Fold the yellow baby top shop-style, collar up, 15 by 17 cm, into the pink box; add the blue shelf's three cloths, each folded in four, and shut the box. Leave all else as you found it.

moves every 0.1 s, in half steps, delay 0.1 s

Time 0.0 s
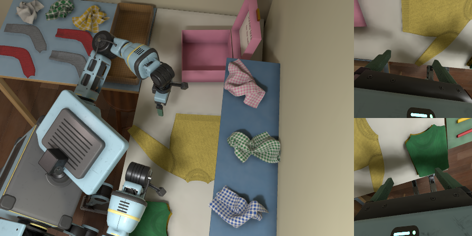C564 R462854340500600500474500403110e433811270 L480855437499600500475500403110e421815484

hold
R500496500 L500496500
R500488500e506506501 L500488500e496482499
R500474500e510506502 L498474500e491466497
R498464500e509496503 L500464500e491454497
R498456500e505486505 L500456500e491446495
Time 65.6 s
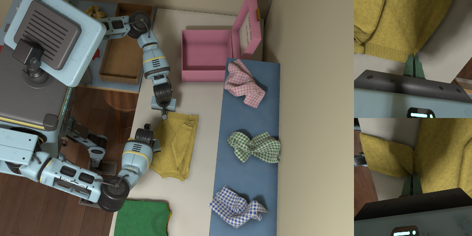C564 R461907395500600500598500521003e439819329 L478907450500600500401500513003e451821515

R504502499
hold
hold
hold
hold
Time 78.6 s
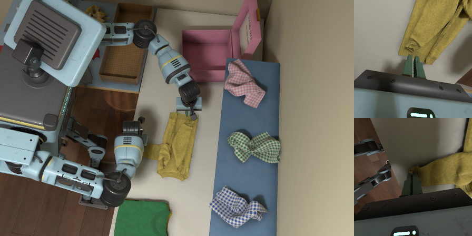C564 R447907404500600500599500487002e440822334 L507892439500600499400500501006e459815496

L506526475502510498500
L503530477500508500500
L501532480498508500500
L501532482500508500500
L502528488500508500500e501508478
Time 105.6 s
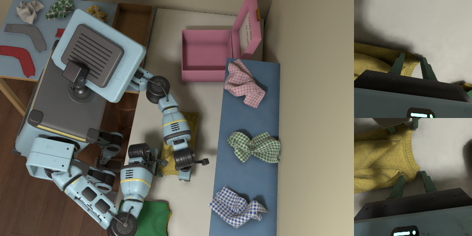C564 R476905378537593495487500401044e444846305 L505907374508600499486500401042e473841445

R498502502 L501502504
R501502504500500500494 L501502506500498500493
R501502506 L501502508
R501502506500502500495 L501502508500500500490
R501502508 L501502506
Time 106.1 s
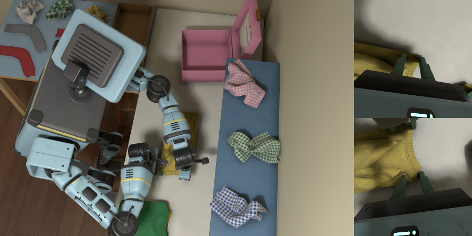C564 R476906379538593495487500401030e445846306 L505907375509600499487500401031e474841447

R501502508500500502494 L501502506500500500492
R501502508 L501502508
R501502506500500500494 L501502508500500500494
R501502506 L501502508
R501502508500500500494 L501502508498500500494
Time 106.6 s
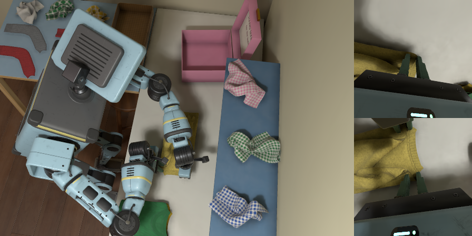C564 R476906380537593495486500401018e446847307 L505907377509600499486500401017e475841449

R501502508e507494507 L501502508
R501502508500500500496 L501502508500500500497
R501502508 L501502508
R501502506 L501504508500500500497
hold
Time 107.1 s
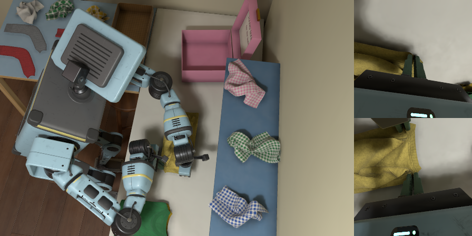C564 R476906382537593495486500401006e448846309 L506907379509600499486500401003e476841451

L502502502500500500505
hold
R500500502500500500495 L500504500500500500495
hold
hold
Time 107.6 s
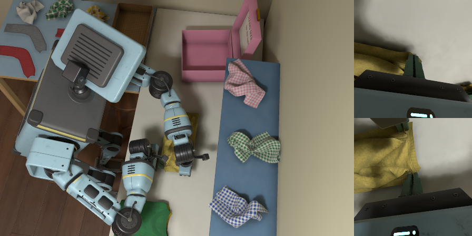C564 R476906383537593495486500401002e448846309 L506907379509600498486500401002e476841452

R502502500
hold
L500502500
hold
hold
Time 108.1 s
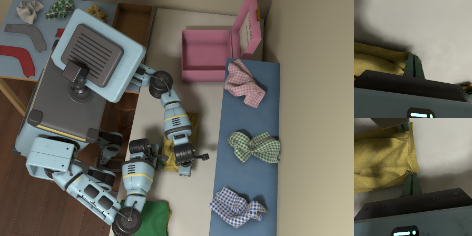C564 R476906383537593495486500401002e448846309 L506907379509600498486500401002e476841452

R500492498498500500500 L500494498
R499482496496500501500 L500484498498500500500
R499474496496500501500 L499476496496500501500
R500472498496500501500 L501470496496498501500
R499468496496500501500 L499466496496500501500
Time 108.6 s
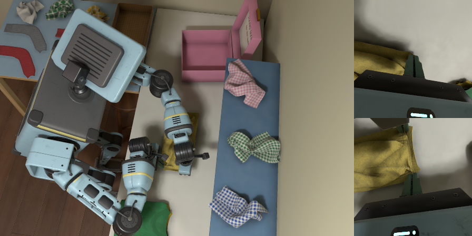C564 R476901382537593492486497401002e449844310 L506902378509600497487498401002e477839452

R499466496496500501500 L499466496496500501500
R499468496496500501500 L499468496496500501500
R499472496 L499470494496500501500e504478501
R499476496496500503500 L499476496496500501500
R499482496496500501500 L497482496496500501500
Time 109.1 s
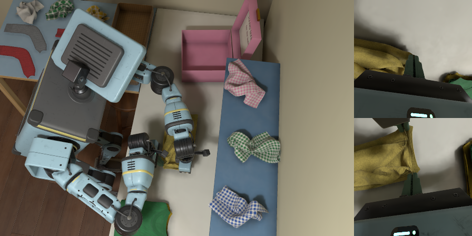C564 R476893381536593489486494401002e450839310 L506894377508599493487494401002e478835454

R500490500
hold
L502500500
hold
L500500500
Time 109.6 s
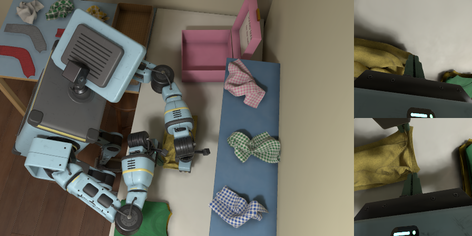C564 R476891381537592489486493401002e451838310 L506893377508599492487493401002e478834454

R500496500498500500500 L500496500
R500486500e505484503 L500486500498500500500
R500474500496500501500 L500474500496500501500
R500468500 L498466502496500501500
R500464502496500503500 L498464502496500503500
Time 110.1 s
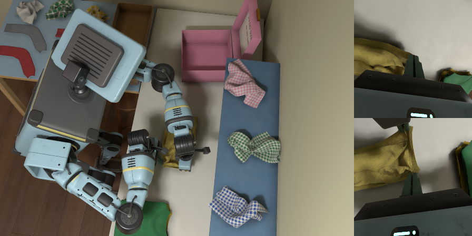C564 R476887381536592487486491401002e452835311 L505888377508599490487491401002e479832456

R500460502496500501500 L500462500496500503500
R500460502496498501500 L500460500496500501500
R498462500496500501500e507466507 L500462502496500501500
R498466502496500501500e507456509 L500466502496500501500
R500472502496500501500e505460509 L500472502496500501500
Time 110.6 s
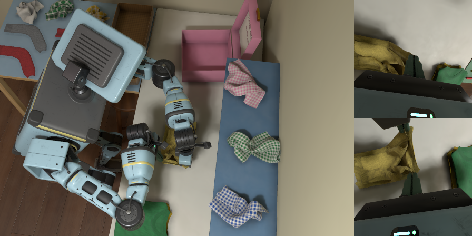C564 R476877381536592483487487402002e454827314 L506878377507599487487488402002e480828458

R501478506496500501500e506466511 L501478504496500501500
R502486510e506470513 L502486510
R502490516498500500500e509470519 L502490516498500500500
R501492522e512474523 L504494524498500500500
R505490530e515480530 L505492530
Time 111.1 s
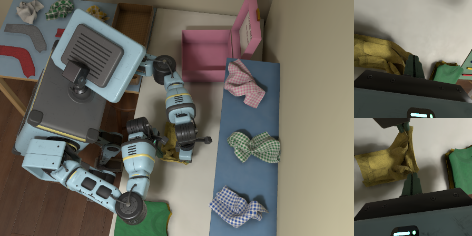C564 R476873384535592481487485402002e456818318 L506874380506599484487485402002e481827462

R505490534498500500500e517486534 L505490534498500500500
R503494536e519490542 L503494536
R504494538e518496538 L504494538498500500500
R503496536e516490538 L505496536e506498538
R503494534498498500500e512474537 L505494534498500500500
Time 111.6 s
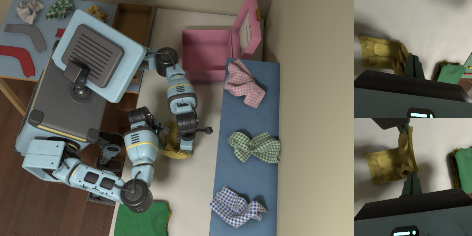C564 R478871394535592480486484402002e461816328 L507872390506598483487484402002e483827473

R505492530e506464538 L504492528
R504500524498500500500 L502502524
R502498514 L502498516
L503496506498500500500
R500500500 L500500500
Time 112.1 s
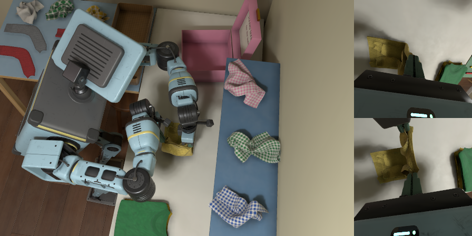C564 R479870399535591479487483402002e462811334 L508871395506598482487483402002e484827478

hold
hold
hold
hold
hold
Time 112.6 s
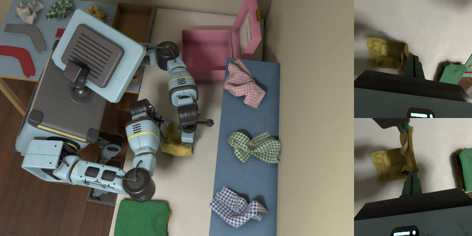C564 R479870399535591479487483402002e462811334 L508871395506598481487482402002e484827478

R500504510 L502504510
R501508522498500500500 L503508520498500500500
R503510530 L505512530496500501500
R503510534498500500500 L505512534494500501500
R504512538498500500500 L505512536
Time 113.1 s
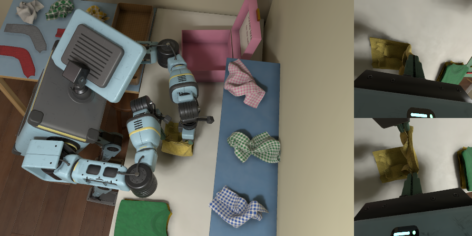C564 R479872405535591478487482403002e464812341 L509873401506598479487480403002e484829485

R504514538498500500500 L506512538496500501500
R502516538 L504516540496500501500
R502516538498500500500 L504516540496500501500e495508545
R503516536 L505516536496500501500
R503516534498500500500 L505516532496500501500
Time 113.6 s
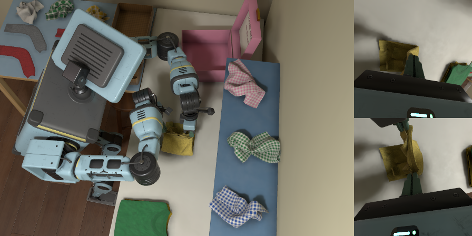C564 R480875414535591476486480403002e466815350 L510877410506597476487477404002e483832494

R503516530 L505518530496500503500
R502516528 L504516526496500501500
R502518526 L504518526496500501500
R502520526498500500500 L502520526496500501500
R502520526 L504520524496500501500
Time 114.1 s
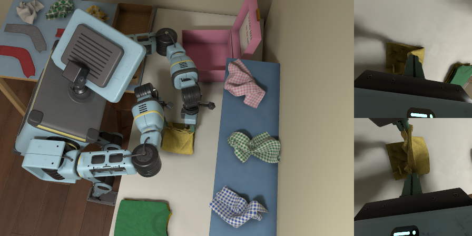C564 R481880422535591476487479403002e467818359 L511882418505596473487474404002e481835503

R502520524e500506524 L504520524496500501500
R501520520e499508522 L503520522496500501500
R501522520e499510522 L503520520496500501500
R501522520 L503522518496500501500
R501520518498498500500 L503520518496500501500
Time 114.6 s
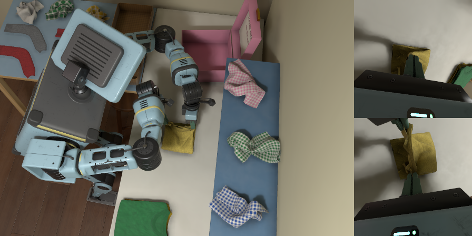C564 R481887428535590475487478403002e467821367 L511888424504595469487470405002e478840511

R502518516 L502518516
R500520514 L502520514498500500500
R500520514 L502524514498500500500
R502520514 L502522514
R502520514 L502522514498500500500
